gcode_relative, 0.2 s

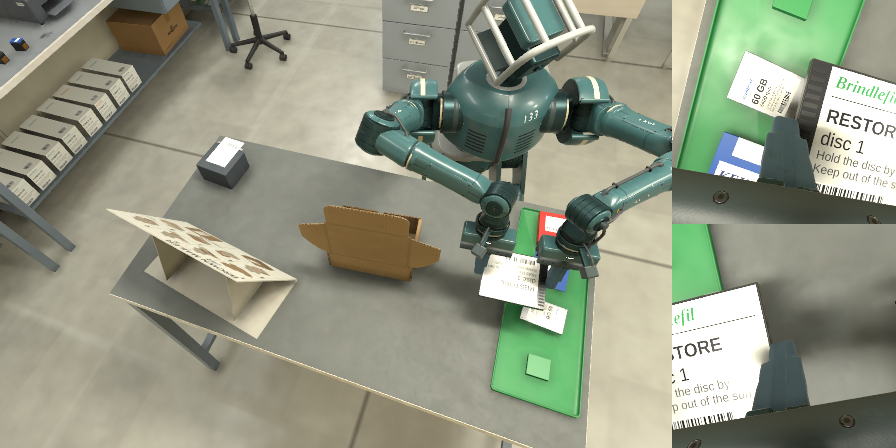R 505 -76 136, 24 -3 -97, -21 -98 -2, 0. L 536 80 139, 24 -6 -97, -16 -99 2, 0. Base. Camera 1003 -282 1059, -55 -13 -83, -10 99 -9

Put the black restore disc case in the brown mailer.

T1 G91 G1 X-37.4 Y-18.9 Z3.2 A0.3 B2.7 C0.7 S0.4
T2 G91 G1 X-39.2 Y-18.5 Z3.3 A0.6 B2.5 C0.9 S0.3
